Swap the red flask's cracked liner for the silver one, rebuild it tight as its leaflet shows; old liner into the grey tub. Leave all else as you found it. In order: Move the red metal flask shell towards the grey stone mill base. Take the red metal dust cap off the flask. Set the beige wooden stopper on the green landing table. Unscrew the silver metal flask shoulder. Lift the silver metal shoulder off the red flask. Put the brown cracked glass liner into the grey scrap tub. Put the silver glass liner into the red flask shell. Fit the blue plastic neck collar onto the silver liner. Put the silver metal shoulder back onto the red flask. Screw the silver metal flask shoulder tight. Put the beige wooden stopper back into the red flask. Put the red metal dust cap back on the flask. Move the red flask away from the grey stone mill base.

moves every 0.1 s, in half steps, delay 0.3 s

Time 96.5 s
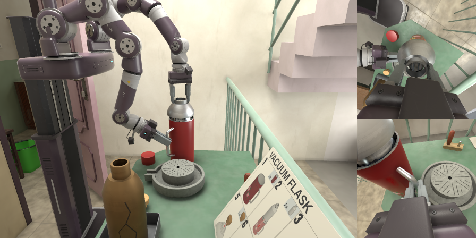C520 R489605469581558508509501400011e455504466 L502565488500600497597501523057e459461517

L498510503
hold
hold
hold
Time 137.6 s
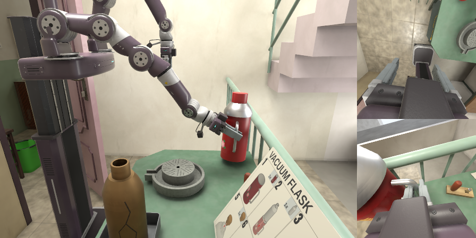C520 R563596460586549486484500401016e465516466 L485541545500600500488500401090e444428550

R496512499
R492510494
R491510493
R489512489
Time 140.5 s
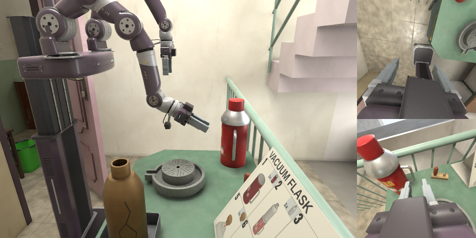C520 R526581455586550486484501401031e456487463 L485541545500600500488500401090e444428550

hold
hold
hold
R497496500
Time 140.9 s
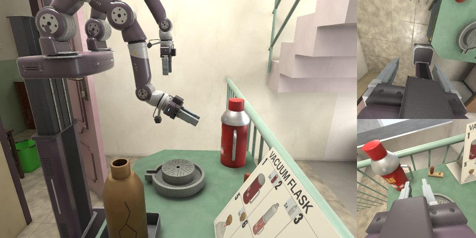C520 R519576454586549486483500401031e452480462 L485541545500600500488500401090e444428550

hold
hold
hold
hold
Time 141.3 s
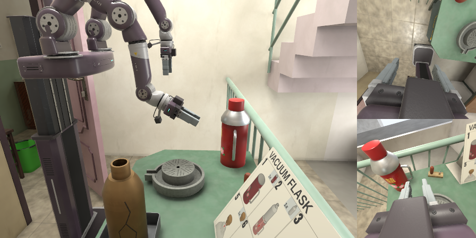C520 R519576454586549485483500401031e452480462 L485541545500600500488500401090e444428550

hold
hold
hold
hold
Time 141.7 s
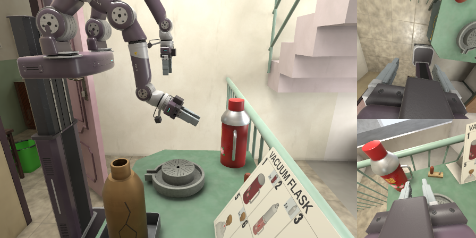C520 R519576454586549485483500401031e452480462 L485541545500600500488500401090e444428550

hold
hold
hold
hold
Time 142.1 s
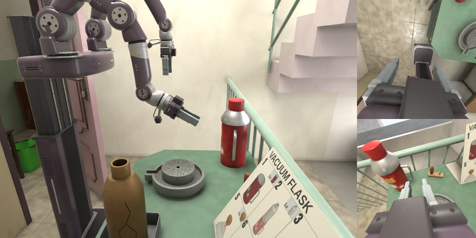C520 R519576454586549485483500401031e452480462 L485541545500600500488500401090e444428550

done
